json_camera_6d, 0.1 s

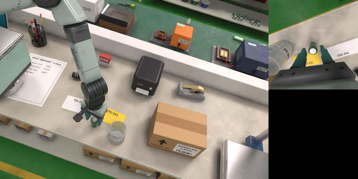R -173 128 891, -15 59 79, -90 -42 14, 47. Camera 860, 15 -59 -79
{"arm": {"position": [-0.173, 0.128, 0.891], "rotation": [-0.415, 0.686, -0.597, -0.896, -0.420, 0.140], "gripper": 0.047}}

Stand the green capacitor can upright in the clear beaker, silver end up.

{"arm": {"position": [-0.173, 0.128, 0.891], "rotation": [-0.416, 0.687, -0.596, -0.896, -0.420, 0.142], "gripper": 0.022}}
